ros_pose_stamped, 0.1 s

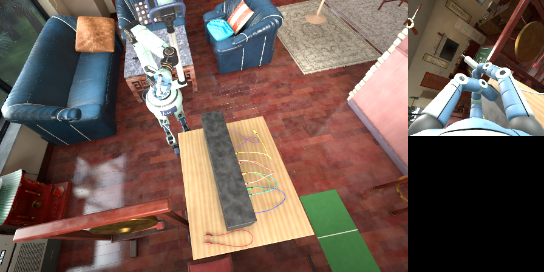R 518 -23 622, 81 -56 -14, -16 1 -99, 13, tips 0 28 99, 7 5 146, -6 5 146. Base. Camera 1189 6 1254, -50 12 -86, 38 92 -9
pose: {position: {x: 0.5181, y: -0.0228, z: 0.6223}, orientation: {x: -0.376, y: 0.653, z: -0.593, w: 0.282}}
gripper: {position: 0.0134}
thumb: {thumb_x: 0.0000, thumb_y: 0.0281, thumb_z: 0.0993}
index: {index_x: 0.0067, index_y: 0.0050, index_z: 0.1460}
middle: {middle_x: -0.0059, middle_y: 0.0050, middle_z: 0.1462}
base: {forward: 0.0000, left: 0.0000, turn_left: 0.000}

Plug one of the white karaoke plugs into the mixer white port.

pose: {position: {x: 0.4743, y: -0.0460, z: 0.6283}, orientation: {x: -0.360, y: 0.650, z: -0.609, w: 0.275}}
gripper: {position: 0.0140}
thumb: {thumb_x: 0.0000, thumb_y: 0.0280, thumb_z: 0.0994}
index: {index_x: -0.0083, index_y: 0.0036, index_z: 0.1380}
middle: {middle_x: 0.0081, middle_y: 0.0037, middle_z: 0.1391}
base: {forward: 0.0000, left: 0.0001, turn_left: 0.000}
